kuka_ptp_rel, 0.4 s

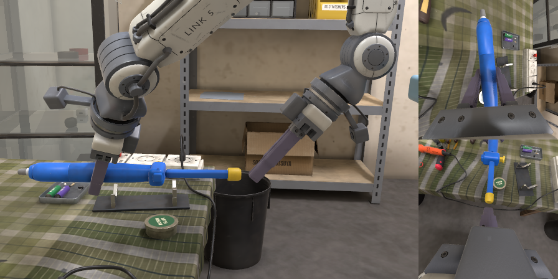R joints -29 37 143 25 -40 0, 662 -51 548, 64 4 -77, 6 -100 0, 0. L joints -11 67 63 52 32 160, 921 -42 533, 36 -49 -79, 6 -84 54, 31. Torso joints 387. Camera 696 609 780, 6 -96 -26, -100 -7 1

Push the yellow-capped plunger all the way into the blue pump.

R: PTP_REL {A1 3.31, A2 0.87, A3 -8.22, A4 0.68, A5 6.74, A6 -4.94}
R: GRIP(0.1)
L: GRIP(21.0)
